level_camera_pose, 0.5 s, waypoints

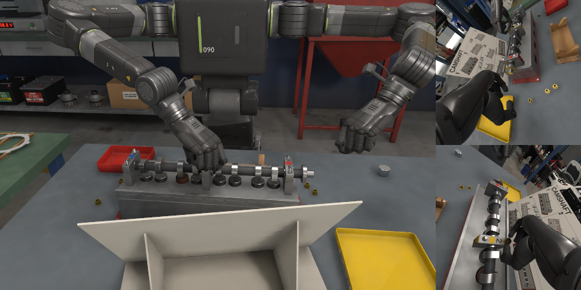R -40 423 613, -1 100 0, 87 1 -49, 10, tips 17 29 106, 18 64 108, 7 44 74, -10 41 66, -22 39 60. L 316 402 639, 0 100 0, 92 0 39, 12, tips 17 -28 106, 17 -66 108, 6 -44 74, -10 -41 66, -21 -39 59. Base. Camera 582, -1 50 86, 100 2 0
R490606403499600500587501451010t500500500i500500500m500500500r500500500l500500500 L579600410500600500592500539012t500500500i500500500m500500500r500500500l500500500 B500500500

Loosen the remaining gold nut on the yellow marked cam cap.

R489606404500600500540500408010t501500500r500499500 L579600410500600500592500539011l500500499
